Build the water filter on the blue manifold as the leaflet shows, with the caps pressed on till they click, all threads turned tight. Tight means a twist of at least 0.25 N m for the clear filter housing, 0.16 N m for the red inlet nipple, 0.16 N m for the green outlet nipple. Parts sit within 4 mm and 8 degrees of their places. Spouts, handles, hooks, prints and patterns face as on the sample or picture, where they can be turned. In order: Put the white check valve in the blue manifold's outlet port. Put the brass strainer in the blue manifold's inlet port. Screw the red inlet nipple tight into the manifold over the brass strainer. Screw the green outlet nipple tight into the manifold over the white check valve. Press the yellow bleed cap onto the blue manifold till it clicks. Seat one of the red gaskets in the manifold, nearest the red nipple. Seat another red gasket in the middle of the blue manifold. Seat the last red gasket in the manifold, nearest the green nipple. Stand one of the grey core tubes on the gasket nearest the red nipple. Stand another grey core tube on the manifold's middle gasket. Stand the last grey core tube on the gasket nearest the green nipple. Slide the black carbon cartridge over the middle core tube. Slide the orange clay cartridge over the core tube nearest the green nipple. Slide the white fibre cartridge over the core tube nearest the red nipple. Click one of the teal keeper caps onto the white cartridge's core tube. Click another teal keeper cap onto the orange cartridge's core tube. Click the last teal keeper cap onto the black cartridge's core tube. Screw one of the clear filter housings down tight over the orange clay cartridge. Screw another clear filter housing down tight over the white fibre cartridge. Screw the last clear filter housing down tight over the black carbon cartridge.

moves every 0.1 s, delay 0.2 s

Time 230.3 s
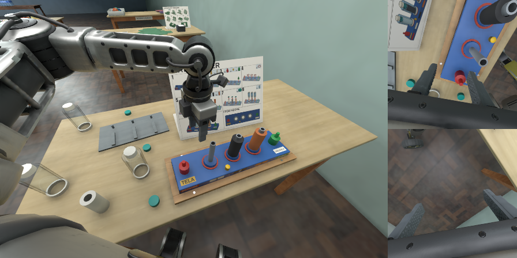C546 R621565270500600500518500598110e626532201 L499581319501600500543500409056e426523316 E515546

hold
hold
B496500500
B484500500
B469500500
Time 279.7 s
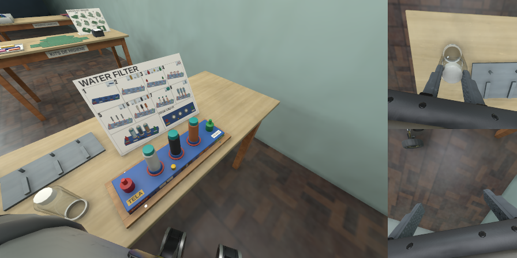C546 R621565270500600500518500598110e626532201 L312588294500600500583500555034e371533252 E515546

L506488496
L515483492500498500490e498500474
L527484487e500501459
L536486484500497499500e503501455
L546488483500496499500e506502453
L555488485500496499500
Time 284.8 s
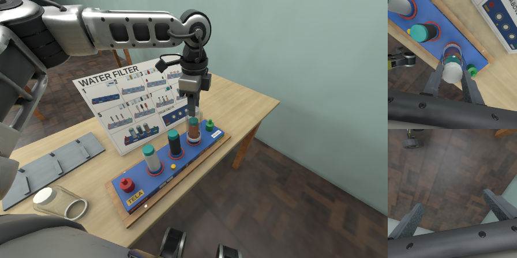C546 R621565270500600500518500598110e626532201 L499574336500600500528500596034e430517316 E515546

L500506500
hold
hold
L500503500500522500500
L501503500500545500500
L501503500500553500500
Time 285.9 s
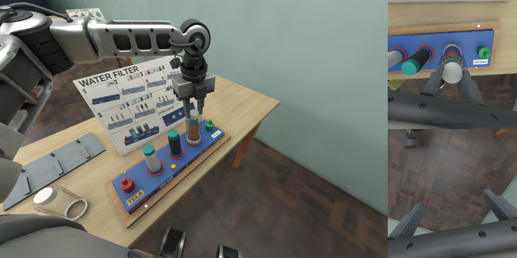C546 R621565270500600500518500598110e626532201 L499576336500600500593500536034e429520317 E515546

L501502500500554500500
L500502500500554500500
L500502500500554501500e500501500
L500502500500553501500
L500502500500553501500
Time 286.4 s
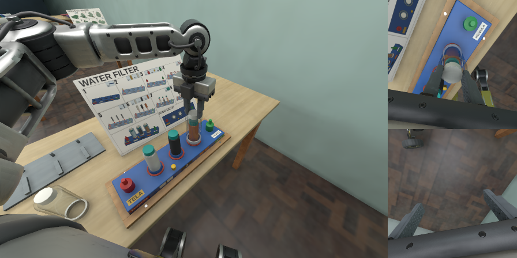C546 R621565270500600500518500598110e626532201 L499576336500600500581500441034e429523317 E515546

L500502500500554501500
L500501500500554501500
L500501500500554501500
L500501500500554500500
L500501500500553500500e500500500
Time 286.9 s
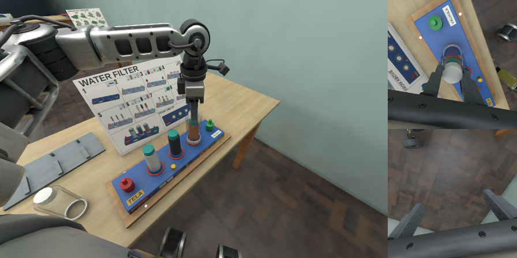C546 R621565270500600500518500598110e626532201 L499576336500600500485500401034e429525317 E515546

L500501500500553500500
L500501500500553500500
L500501500500553501500
L500501500500553501500
L500501500500554501500
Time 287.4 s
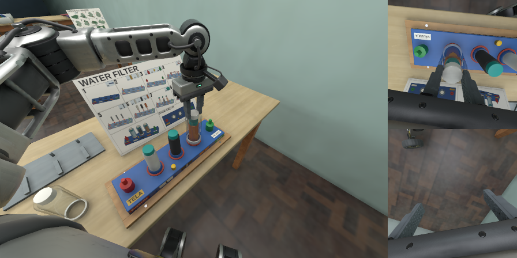C546 R621565270500600500518500598110e626532201 L499576336500600500409500460034e429526317 E515546

L500501500500554501500
L500501500500553501500
L500500500500553501500
L500500500500553501500e501497500
L500500500500549501500
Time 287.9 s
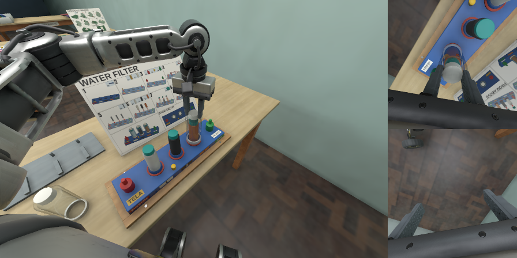C546 R621565270500600500518500598110e626532201 L499576336500600500417500555034e429528317 E515546

L501500500500531501500
hold
hold
hold
L500500500500500500512
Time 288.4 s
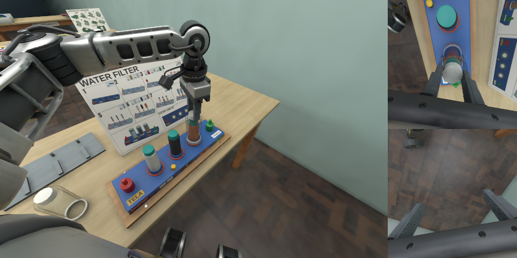C546 R621565270500600500518500598110e626532201 L499577336500600500460500592034e429527318 E515546

hold
hold
hold
L500500500501488500500
L500500500501468500500
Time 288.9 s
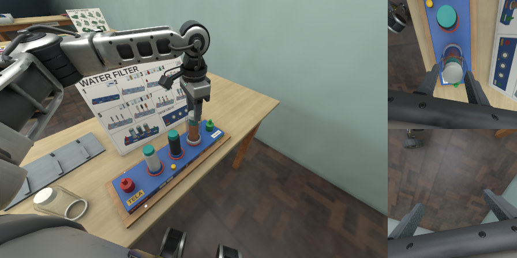C546 R621565270500600500518500598110e626532201 L499577336500600500460500592046e429527317 E515546

L500500500500453500500
L500500500500449500500
L500500500500448500500
L500500500500448500500
L500500500500448500500
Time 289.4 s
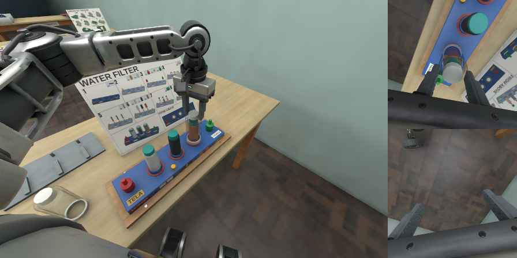C546 R621565270500600500518500598110e626532201 L499577336500600500406499535046e429527317 E515546

L500500500500448500500e499494499
L500500500500448500500
L500500500500448500500
L500500500501448500500
L500500500501448500500
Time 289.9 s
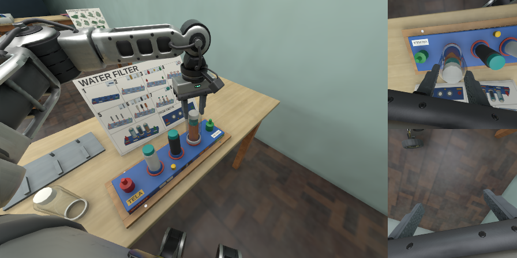C546 R621565270500600500518500598110e626532201 L499577336499600500419499442046e430525317 E515546

L501500500500448499500
L501500500500448499500
L500500500500448500500
L499500500500448500500
L500500500500448500500e499494499
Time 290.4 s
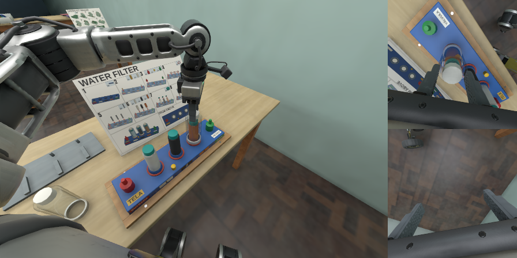C546 R621565270500600500518500598110e626532201 L499576336500600500503500400046e430524317 E515546

L500500500500448500500
L500500500501448500500
L500501500501448500500
L500500500500448500500
L500499500500448500500
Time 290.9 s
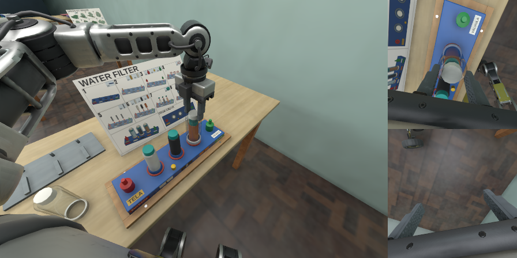C546 R621565270500600500518500598110e626532201 L499577336500600500585501447046e429522317 E515546

L500500500500448500500
L500500500500448500500e500494499
L500500500500448500500
L500500500500448500500
L500500500500448500500
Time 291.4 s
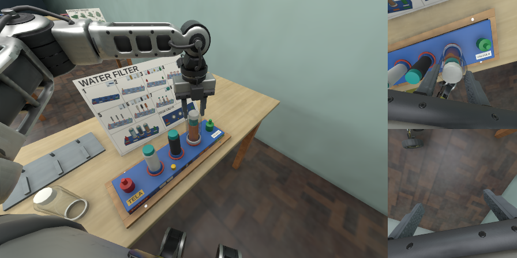C546 R621565270500600500518500598110e626532201 L499577336500600500591500540046e430520317 E515546

L500500500501448500500
L500500500501448500500
L500500500500448500500e502493499
L500500500500460500500
L500500500500481500500
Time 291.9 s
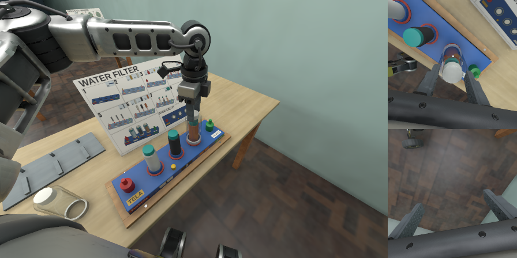C546 R621565270500600500518500598110e626532201 L499577336499600500518500598046e430518316 E515546

hold
L500500500
hold
L500500500500500500481
hold
hold
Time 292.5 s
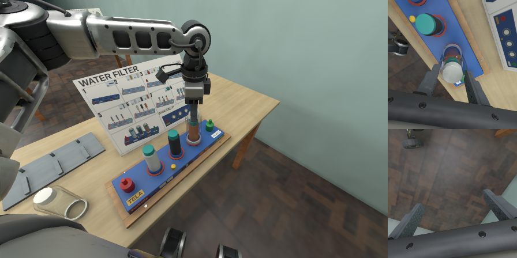C546 R621565270500600500518500598110e626532201 L499577336499600500501500600044e430517316 E515546

hold
L500500500500512500500
L500500500500533500500
L500500500500547500490
L500500500500551500500
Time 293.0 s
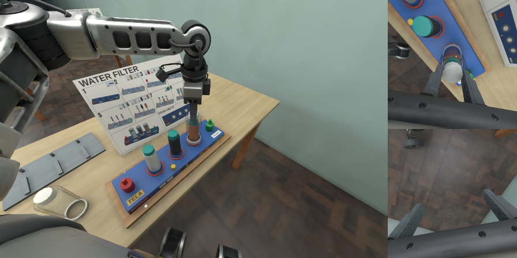C546 R621565270500600500518500598110e626532201 L499577336499600500523500597034e430518316 E515546

L500500500499552500500
L500500500499552500500
L500500500499552500500
L500500500500552501500
L500500500500552501500e500500500
